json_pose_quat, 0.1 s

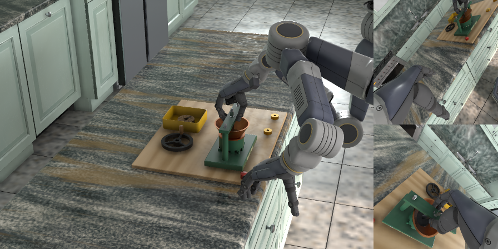R 498 -221 1023, -1 -6 -100, 99 -17 0, 24, tips 14 28 123, 23 67 125, 5 67 125, -10 43 56, -22 42 51. L 369 290 1084, 0 0 -100, -82 57 0, 96, tips 15 12 123, 21 -105 124, 4 -106 125, -13 -107 122, -28 -104 102. Base. Camera 384 1392 1865, 14 -87 -47, -99 -14 -3
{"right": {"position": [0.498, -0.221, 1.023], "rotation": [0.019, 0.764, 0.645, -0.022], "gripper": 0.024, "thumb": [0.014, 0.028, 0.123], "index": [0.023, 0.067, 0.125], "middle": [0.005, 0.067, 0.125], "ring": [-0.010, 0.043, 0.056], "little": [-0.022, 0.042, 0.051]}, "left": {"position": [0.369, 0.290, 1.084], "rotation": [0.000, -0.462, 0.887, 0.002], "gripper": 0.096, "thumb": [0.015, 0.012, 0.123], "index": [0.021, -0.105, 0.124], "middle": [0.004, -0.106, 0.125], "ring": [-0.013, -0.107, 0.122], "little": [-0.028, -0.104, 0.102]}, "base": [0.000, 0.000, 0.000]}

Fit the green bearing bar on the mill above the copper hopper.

{"right": {"position": [0.497, -0.221, 1.023], "rotation": [0.020, 0.764, 0.644, -0.022], "gripper": 0.009, "thumb": [0.016, 0.046, 0.117], "index": [0.023, 0.059, 0.123], "middle": [0.005, 0.056, 0.121], "ring": [-0.010, 0.042, 0.056]}, "left": {"rotation": [0.001, -0.462, 0.887, 0.002], "index": [0.021, -0.106, 0.124]}}
